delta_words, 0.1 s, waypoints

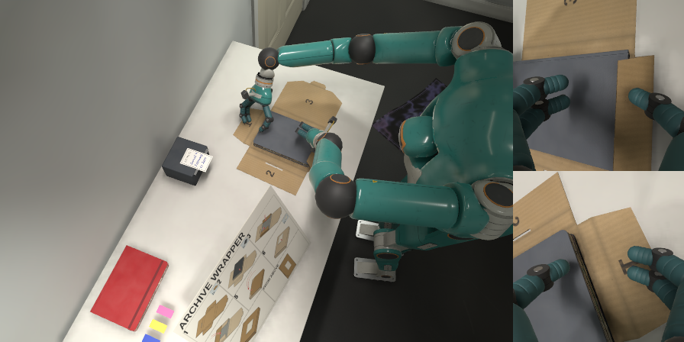R -30 1212 769, -23 80 -56, -67 29 68, 59, tips 0 -39 137, 12 37 138, -12 38 138. L 170 1190 706, -7 80 60, 83 38 -41, 61, tips 0 40 138, 12 -38 138, -12 -37 138. Base. Camera 1239, -2 90 44, 100 2 0

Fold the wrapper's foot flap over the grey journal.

R right 4 down 13 tipright 2 open 5t500499500i500500500m500508503 L right 10 near 10 tipaway 0 open 1t500501500i500501500m500500500 B500500500
